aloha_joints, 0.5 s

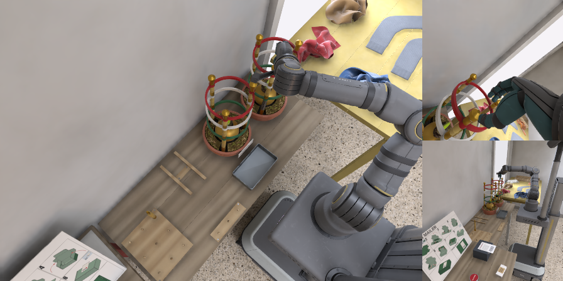R joints 88 46 108 108 -101 86 88, 481 -195 395, 18 -30 -94, 48 -80 35, 36, tips 13 15 104, 20 64 105, 5 64 105. Torso joints 538. Base. Camera 255 350 1106, 27 -28 -92, -75 -66 -2
[1.540, 0.799, 1.882, 1.880, -1.756, 1.509, 1.535, 0.45, 0.013, 0.015, 0.104, 0.020, 0.064, 0.105, 0.005, 0.064, 0.105, 0.538, 0.000, 0.000, 0.000]

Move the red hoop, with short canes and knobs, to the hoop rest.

[1.512, 0.826, 1.808, 1.957, -1.811, 1.503, 1.640, 0.46, 0.013, 0.015, 0.105, 0.020, 0.063, 0.105, 0.005, 0.064, 0.105, 0.538, 0.000, 0.000, 0.000]
